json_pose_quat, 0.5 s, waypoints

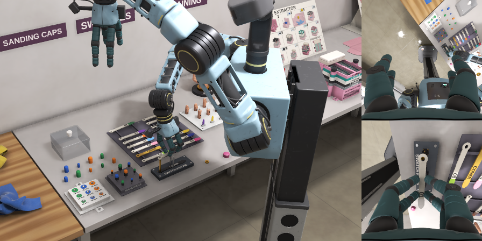R 306 -163 88, -20 1 -98, 66 -74 -14, 7, tips 19 -11 131, 19 12 131, -19 11 131, -19 -12 130. L 454 141 624, 0 0 -100, 0 -100 0, 112, tips 19 66 131, 19 -66 131, -19 -66 131, -19 66 131. Base. Camera 187 1280 1168, 5 -84 -55, -100 -8 3
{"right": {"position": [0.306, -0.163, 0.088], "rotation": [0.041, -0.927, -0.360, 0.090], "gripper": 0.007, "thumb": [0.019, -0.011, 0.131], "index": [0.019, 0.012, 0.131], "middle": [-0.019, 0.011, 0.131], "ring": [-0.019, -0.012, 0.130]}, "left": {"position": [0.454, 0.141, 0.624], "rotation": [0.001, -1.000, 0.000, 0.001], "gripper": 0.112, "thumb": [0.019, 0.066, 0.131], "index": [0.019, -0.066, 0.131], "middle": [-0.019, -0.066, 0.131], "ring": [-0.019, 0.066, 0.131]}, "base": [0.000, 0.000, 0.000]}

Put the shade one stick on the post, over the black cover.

{"right": {"position": [0.307, -0.162, 0.079], "rotation": [0.041, -0.933, -0.346, 0.092], "gripper": 0.000, "thumb": [0.019, 0.000, 0.126], "index": [0.019, -0.005, 0.124], "middle": [-0.019, -0.004, 0.124], "ring": [-0.019, 0.001, 0.124]}, "left": {"rotation": [0.000, -1.000, 0.000, 0.000]}}
